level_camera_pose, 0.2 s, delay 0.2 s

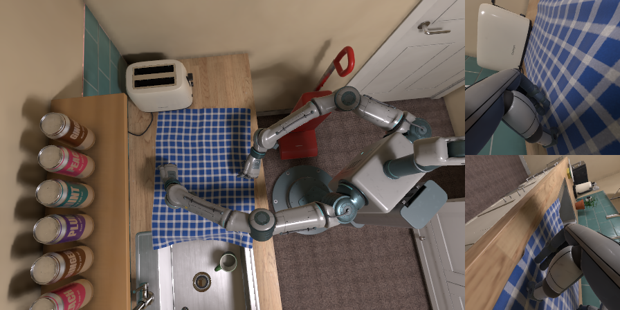R 59 1172 179, -47 88 -5, 4 -4 -100, 27, tips 13 7 122, 21 51 120, 4 47 123, -13 48 120, -28 67 108. L -297 1172 176, -50 86 5, 0 5 -100, 30, tips 13 -6 122, 21 -55 121, 4 -47 123, -12 -48 120, -28 -72 108. Camera 1358, 0 98 22, 100 0 0
R515793295453588495504496400027t500500500i500500500m500500500r500500500l500500500 L426793294450586505500505400030t500500500i500500500m500500500r500500500l500500500

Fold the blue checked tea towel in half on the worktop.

R515794295454588494504496400024t502504500i500498499m500498499l500490500 L426793294450586505500505400029t501502501i500505499l500507500
